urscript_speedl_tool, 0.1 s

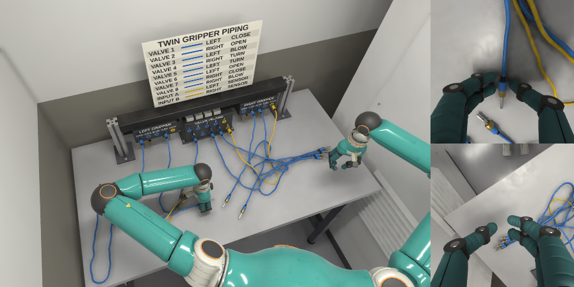R 467 925 564, 0 100 -1, -99 0 15, 15, tips 0 -16 146, 12 16 146, -12 16 147. L -28 1112 498, 0 100 1, -36 -1 93, 19, tips 0 19 145, 12 -17 146, -12 -17 146. Base. Camera 1128, 2 82 58, 100 -2 0

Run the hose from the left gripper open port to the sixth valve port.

speedl(in_tool([0.000, 0.000, 0.000, 0.00, 0.00, 0.00]), a=5) # right
rq_move(224) # right
set_thumb([0.000, 0.000, 0.000]) # right
set_index([0.000, 0.000, 0.000]) # right
set_middle([0.000, 0.000, 0.000]) # right
speedl(in_tool([0.000, 0.000, 0.000, 0.00, 0.00, 0.00]), a=5) # left
rq_move(233) # left
set_thumb([0.000, 0.000, 0.000]) # left
set_index([0.000, 0.000, 0.000]) # left
set_middle([0.000, 0.000, 0.000]) # left
set_base([0.000, 0.000, 0.00])
